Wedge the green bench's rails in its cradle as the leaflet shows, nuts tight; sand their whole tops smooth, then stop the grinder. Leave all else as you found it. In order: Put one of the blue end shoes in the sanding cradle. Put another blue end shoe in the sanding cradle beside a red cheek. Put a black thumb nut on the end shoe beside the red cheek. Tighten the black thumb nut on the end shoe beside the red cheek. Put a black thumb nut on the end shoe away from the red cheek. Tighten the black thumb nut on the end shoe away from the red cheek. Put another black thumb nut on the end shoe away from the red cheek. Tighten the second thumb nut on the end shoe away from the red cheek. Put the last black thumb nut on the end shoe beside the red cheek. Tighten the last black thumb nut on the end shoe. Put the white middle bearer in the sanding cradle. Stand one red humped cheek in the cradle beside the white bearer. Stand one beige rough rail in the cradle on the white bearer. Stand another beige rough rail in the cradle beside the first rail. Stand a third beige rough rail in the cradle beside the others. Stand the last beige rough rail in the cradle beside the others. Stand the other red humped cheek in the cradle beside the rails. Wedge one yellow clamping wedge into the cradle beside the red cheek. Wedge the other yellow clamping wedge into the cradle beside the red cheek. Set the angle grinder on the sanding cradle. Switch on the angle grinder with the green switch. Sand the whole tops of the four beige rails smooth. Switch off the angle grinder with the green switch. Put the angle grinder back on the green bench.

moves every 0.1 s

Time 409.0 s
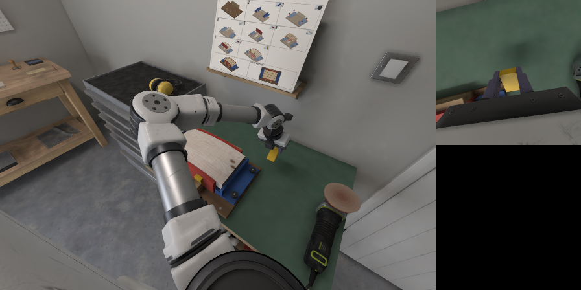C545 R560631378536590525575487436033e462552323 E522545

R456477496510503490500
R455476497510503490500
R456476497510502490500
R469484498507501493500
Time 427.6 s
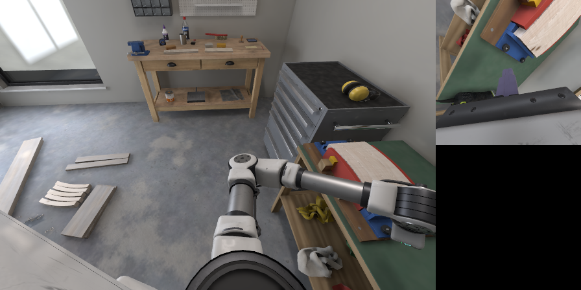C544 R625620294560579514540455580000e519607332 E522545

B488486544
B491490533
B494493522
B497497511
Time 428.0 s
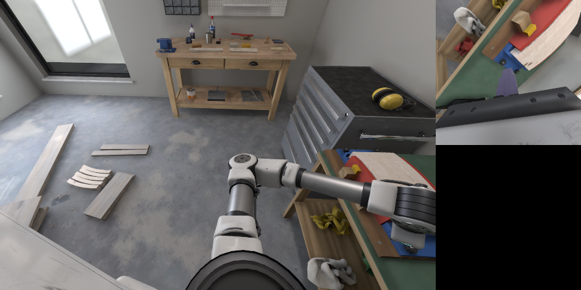C544 R625620294560579514540455580000e518607332 E522545

hold
hold
hold
E490500
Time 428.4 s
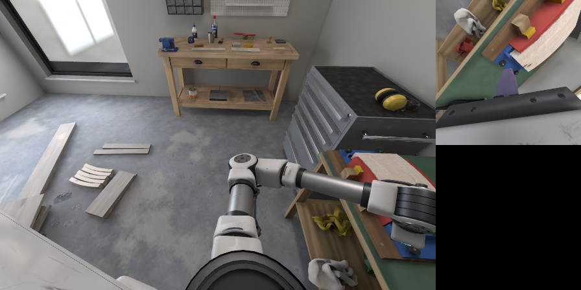C545 R625620294560579514540455580000e519607332 E522545

E468499
E437498
E405496
E377495
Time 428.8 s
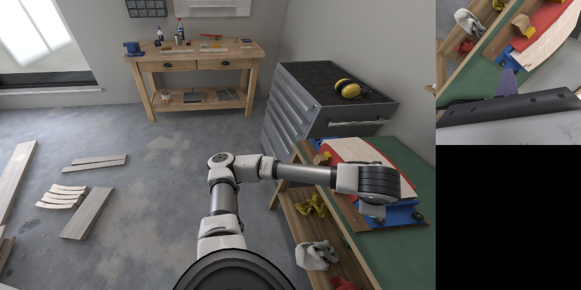C544 R608620320555579527522455587000e497607334 E510545

E357494
E348494
E350494
E363495
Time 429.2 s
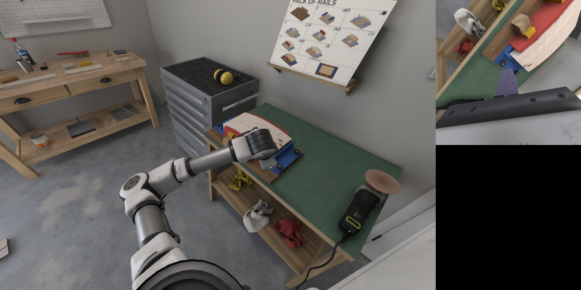C543 R546621364533579552473455585000e443608318 E478543

E386495
E417497
E452498
hold
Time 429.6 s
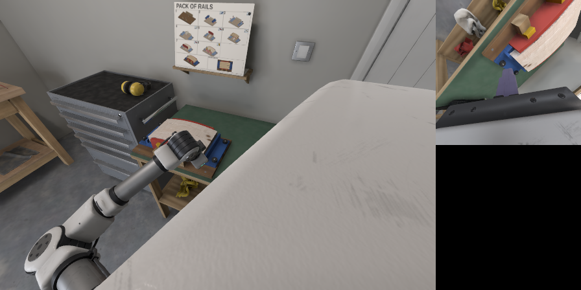C542 R476621371504579561436455562000e408608282 E450542

hold
hold
hold
hold
hold
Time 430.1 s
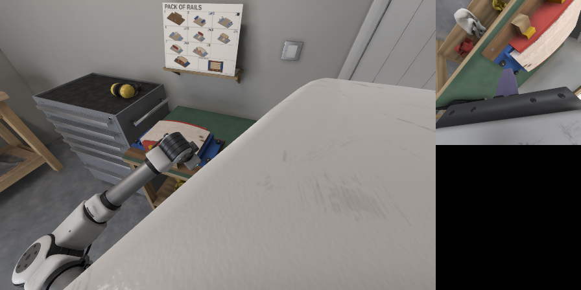C542 R472621370503579561434455560000e407608279 E448542

R518504503499498498540
R536508506497496495540
R548511507496495494540
R552512508496495494540
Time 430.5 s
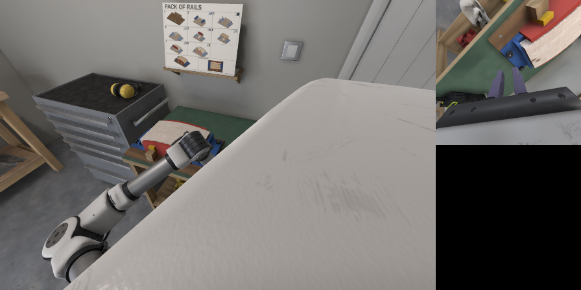C542 R488625373505581558428463558027e413609289 E448542

R554513508496495494540
R554513508496494493540
R554512508496494493527
R553512508495494494500
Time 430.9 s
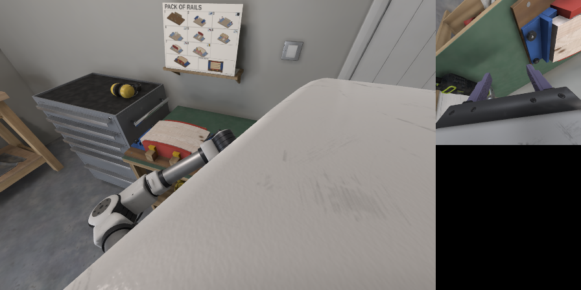C542 R509629376508584554421473554075e428611305 E448542

R553512508495494494500e542507528
R554512509496494494500
R554512509496494494500
R554512508496494494500
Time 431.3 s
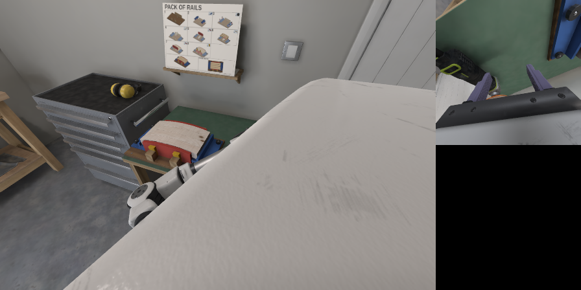C542 R535636380511588547413485547075e447613317 E448542

R553512508496494494500
R553512508496494494500
R553512508495494494500
R552512509495494495500
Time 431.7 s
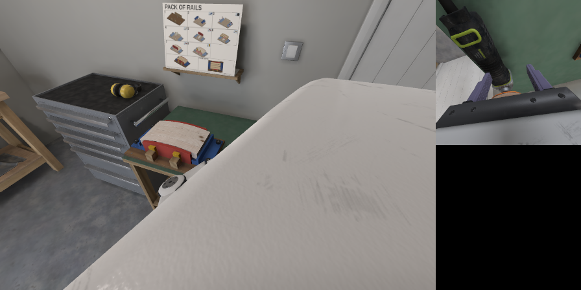C542 R558641383514590541408496540075e467613324 E448542

R543515510497496496500
R531518509498497497500
R516512507
hold
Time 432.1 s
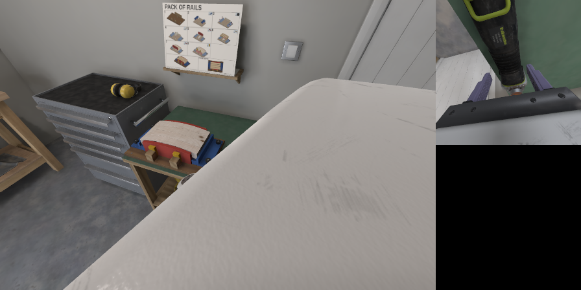C542 R570647386515591539407500536075e481613325 E448542

R499499501501500499500
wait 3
R500500500
hold
R501500501
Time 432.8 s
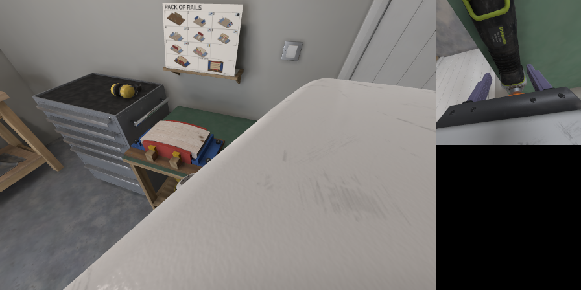C542 R570647386516590540407501536075e480613325 E448542

hold
hold
hold
R500499500e498495502
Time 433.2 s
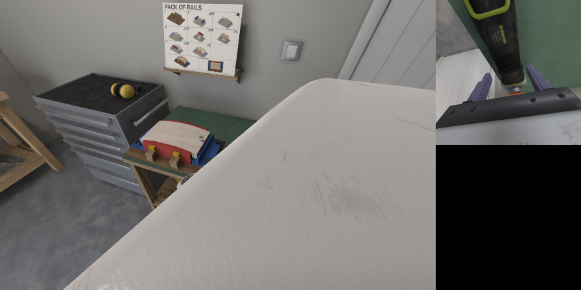C542 R570647386516590540407501536075e480613325 E448542

Re493481507
Re490470510
Re491466510
Re494464509
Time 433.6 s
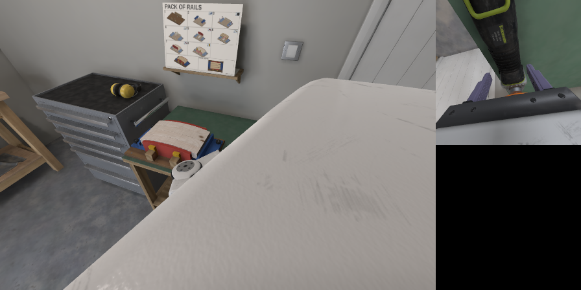C542 R570646386516590540407500536075e477602329 E448542

R499500500e494463507
Re497461506
Re499462504
R500500500e503463503
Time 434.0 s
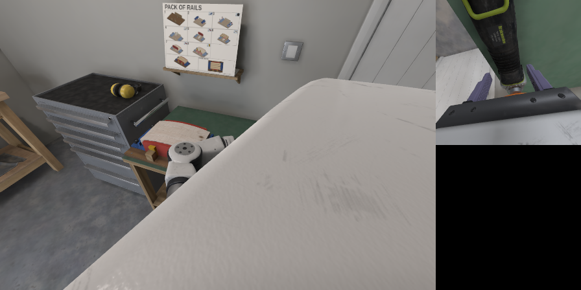C542 R570647386516590540407500536075e476586332 E448542

hold
hold
Re507471500
hold
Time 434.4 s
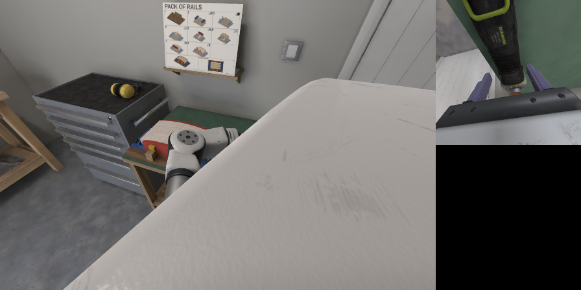C542 R570647386516591539407501536075e478575332 E448542

hold
R500502499499500500500
hold
R501505502
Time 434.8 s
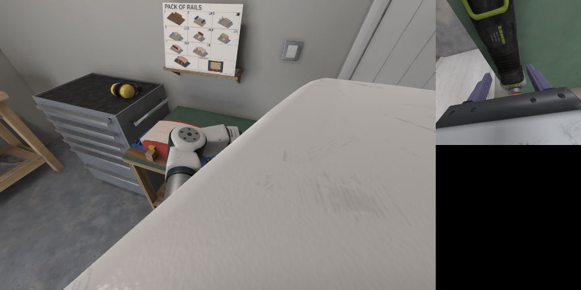C542 R570647386516591539407501536075e478573332 E448542

R502514505
R502521508
R503520509
R503517508
